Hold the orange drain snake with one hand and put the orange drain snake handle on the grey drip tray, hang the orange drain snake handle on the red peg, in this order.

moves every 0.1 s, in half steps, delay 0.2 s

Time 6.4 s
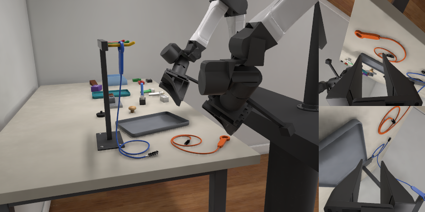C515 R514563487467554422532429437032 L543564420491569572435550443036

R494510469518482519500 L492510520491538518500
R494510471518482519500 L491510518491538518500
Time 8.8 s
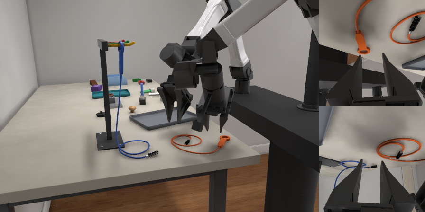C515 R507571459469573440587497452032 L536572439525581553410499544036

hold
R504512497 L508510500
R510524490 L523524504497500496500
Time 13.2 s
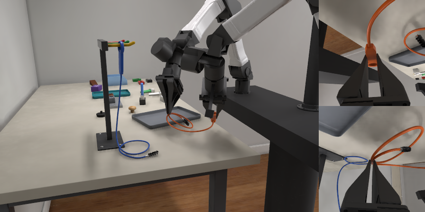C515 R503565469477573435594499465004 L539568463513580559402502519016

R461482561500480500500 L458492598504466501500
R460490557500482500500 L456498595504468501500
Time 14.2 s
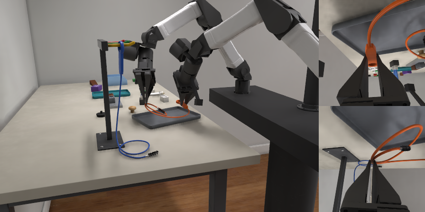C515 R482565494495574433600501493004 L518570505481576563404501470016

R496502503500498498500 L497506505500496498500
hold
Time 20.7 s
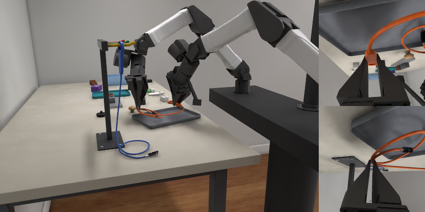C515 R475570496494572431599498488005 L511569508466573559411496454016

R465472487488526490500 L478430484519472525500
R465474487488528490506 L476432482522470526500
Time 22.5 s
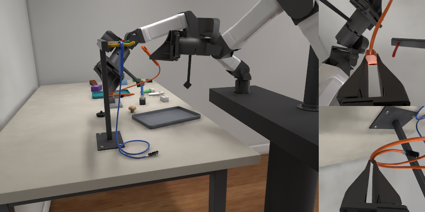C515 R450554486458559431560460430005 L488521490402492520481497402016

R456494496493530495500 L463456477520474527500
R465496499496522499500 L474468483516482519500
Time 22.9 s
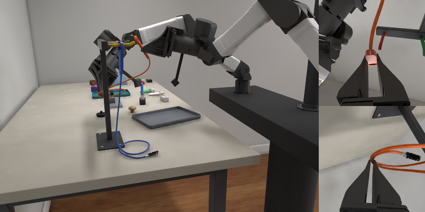C515 R444553484450558435545453424005 L481514486403475501497507400016

hold
hold
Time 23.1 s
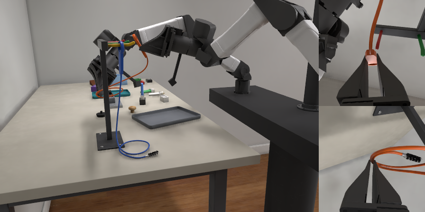C515 R443553484449557436544453423005 L480513485404473499498508400016

L500492498
L489494496501498504500
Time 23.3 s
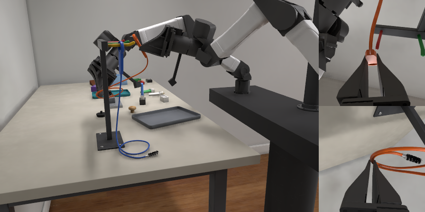C515 R443553484449558436544453423005 L480513485404473499498508400016

L476498495501498506500
L471502496502498508500
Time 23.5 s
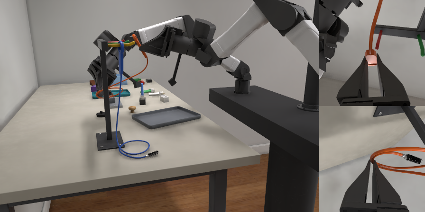C515 R443553484449558436544453423005 L480513485404473499499508400016

L469502496
L471502496502500508500
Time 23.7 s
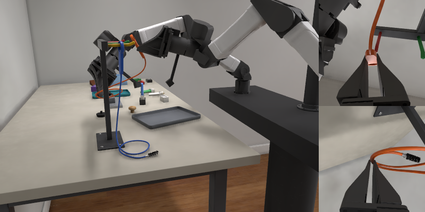C515 R443553484449558436543453423005 L477514484404472498500508400016

L475502497502500508500
L477504496502498508500
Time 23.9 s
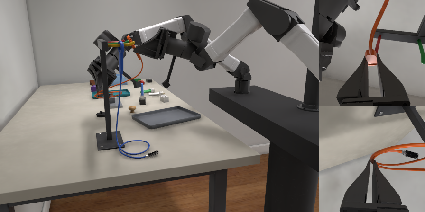C515 R443553484449558436543453423005 L474515484404471498500508400016

L477502496502498508500
L477502498500496508500
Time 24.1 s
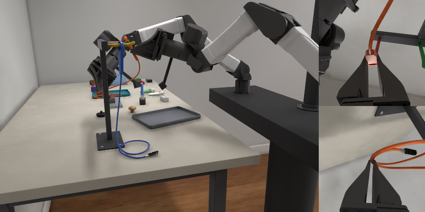C515 R443553484449558436543453423005 L472515483405469497500509400016

L477504498500496510500
L475504497500494510500
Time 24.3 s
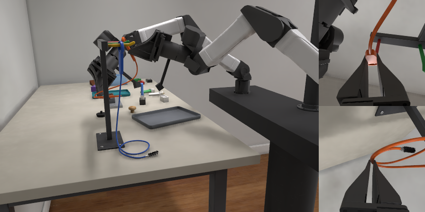C515 R443553484448558437543454423005 L470516483405468496501509400016

L475504497500492512500
R492496502 L472504493498492511500
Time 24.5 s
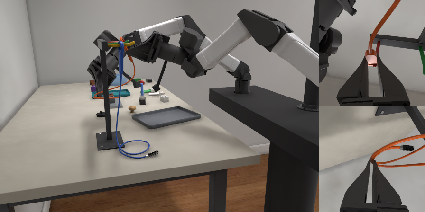C515 R443553485448558437543454423005 L468516483406465495502509400016

L470506492498492511500
L468506492498494509500
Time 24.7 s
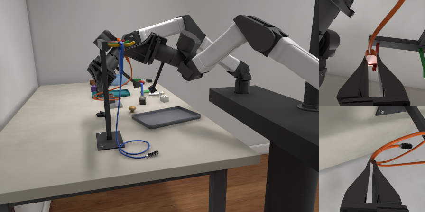C515 R442553485448558437543454423005 L465516482408461492505510401016

L468504492500494508500
L470506494500496508500
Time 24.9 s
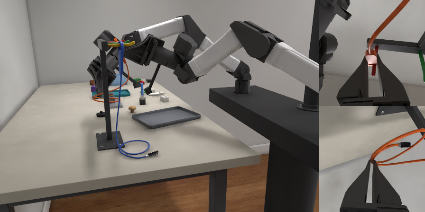C515 R442553485448558437543454422005 L462517481410458490507509401016

L475506497
L485506499496500503500
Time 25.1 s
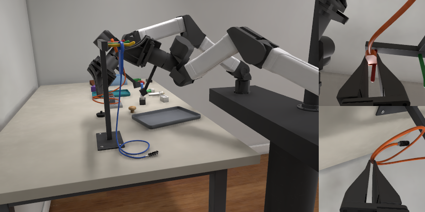C515 R442553485448558437543454422005 L459517480411456488509510401016

L492506500496500501500
L496506501
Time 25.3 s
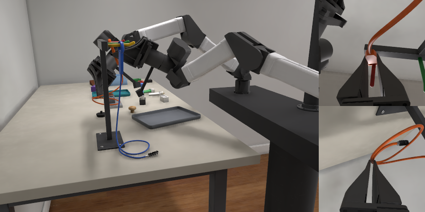C515 R442553485448558437543454422005 L457517480412454487509511401016

hold
L498506502498500498540
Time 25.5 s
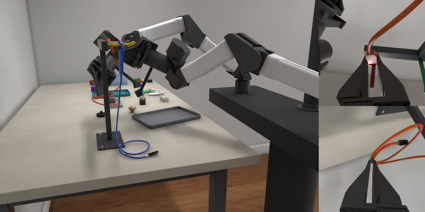C515 R442553485448558437543454422005 L457517480412454487509510401016

L498506502498500498540
L498504502498500498533
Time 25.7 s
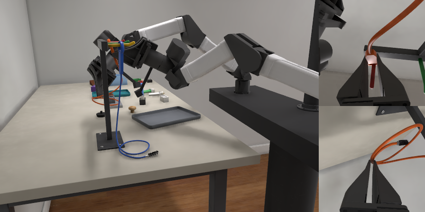C515 R442553485448558437543454422005 L457517480412454487509510401017

hold
L498506500
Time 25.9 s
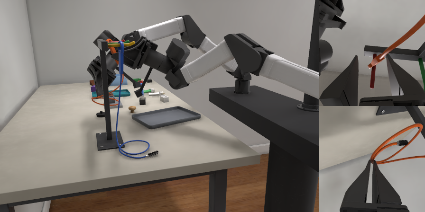C515 R442553485448558437543454422005 L457517480412454487509510401049

L498506500
L502506502
L525510505499502494500
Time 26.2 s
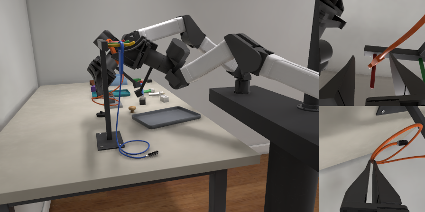C515 R442553485448558437543454422005 L457517480412454487509510401060

L554510505500502490500
L579502507502504487500
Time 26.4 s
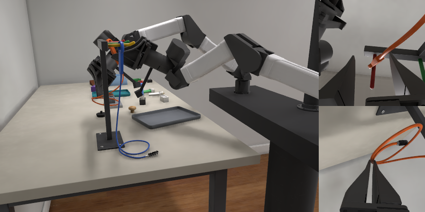C515 R442553485448558437543454422005 L457518480412454487509510401060

L593496508503506485500
L607496507505510483500
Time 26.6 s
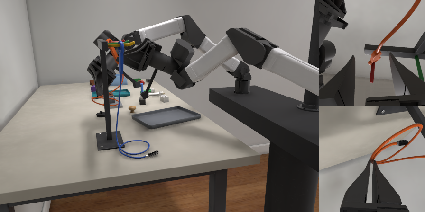C515 R442553485448558437543454422005 L463519481410458489509509401060

L618496507504512481500
L624496508504512479500
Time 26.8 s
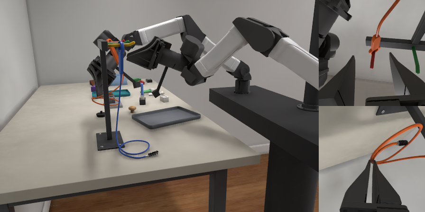C515 R442553485448558437543454422005 L472519482408463491507508401060

L618496507504512479500
L580498504501508485500
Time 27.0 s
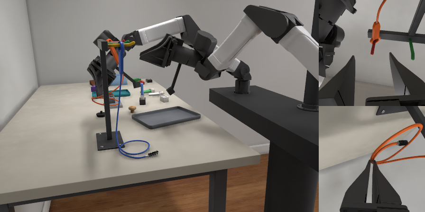C515 R442553485448558437543454422005 L483519483405469495503509400060

L539500502
hold
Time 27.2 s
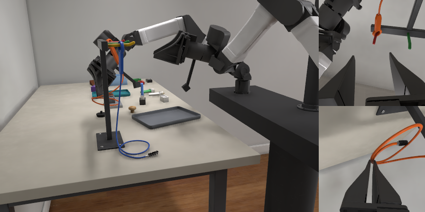C515 R442553485448558437543454422005 L493519484403475498499510401060

hold
R494520499 L502500498502498498500
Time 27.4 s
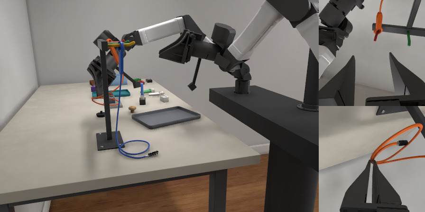C515 R442553485448558437543454422005 L496519484403476499499510400060

R494544499
R496564499
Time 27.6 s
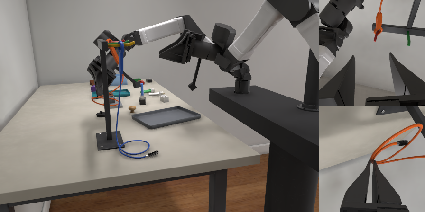C515 R442553485448557437543454422005 L496519484403476499499510400060

R498566498500502500535
R498546500
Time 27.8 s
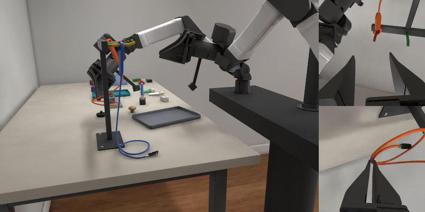C515 R442558484447557437543454422005 L496519484403477499499510400060

hold
R498508500
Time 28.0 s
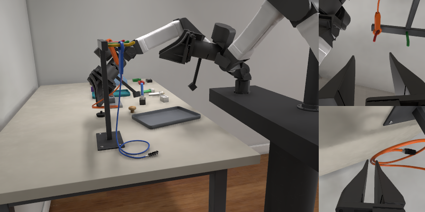C515 R442564484447557437543455422023 L496519484403477499499510400060

R498506500500502498500
R500506502
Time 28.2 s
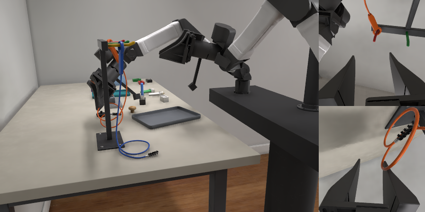C515 R442565484447557437543455422040 L496519484403477499499510400060

R501500504
R505486515
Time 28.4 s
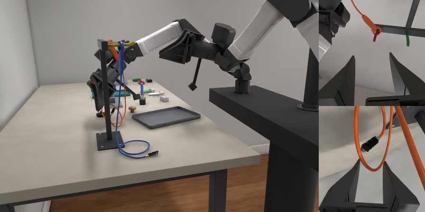C515 R441565484447557437543454422040 L496519484403477499499510400060

R510468529
R519456543
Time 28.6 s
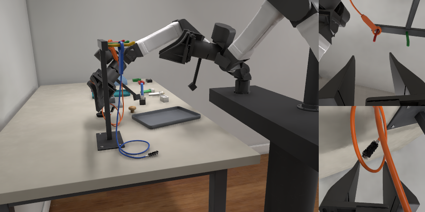C515 R442565485447557437543454422040 L496519484403477499499510400060

R527454552
R536458560
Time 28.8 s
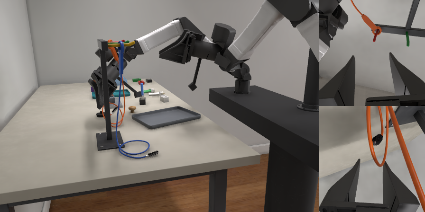C515 R442562488447557438542454422040 L496519484403477499499510400060

R545460571
R552462577
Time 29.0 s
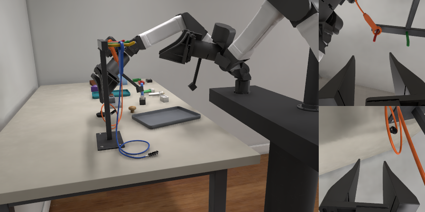C515 R445558493446557438542454422040 L496519484403477499499510400060

R552464577
R537476552
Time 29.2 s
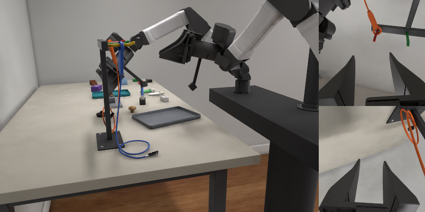C515 R449554500447558438542454422040 L496519484403477499499510400060

R520488527
hold
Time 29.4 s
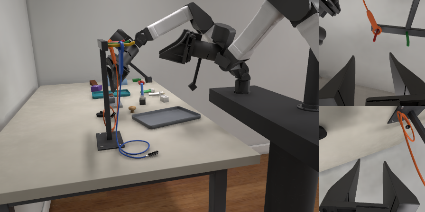C515 R454551507447557438542454422040 L496519484403477499499510400060

hold
hold
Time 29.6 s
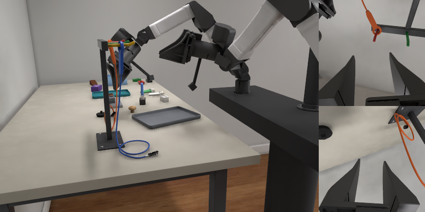C515 R455551509447557438542454422040 L496519484403477499499510400060

hold
hold
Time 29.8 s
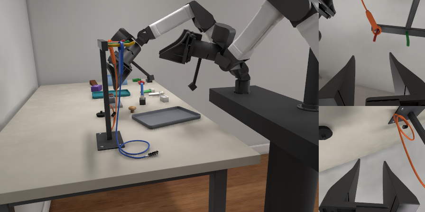C515 R455551509447557438542454422040 L496519484403477499499510400060

hold
hold
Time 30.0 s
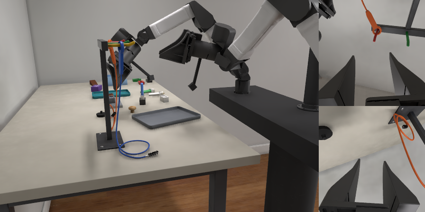C515 R455551509447557438542454421040 L496519484403477499499510400060

hold
hold
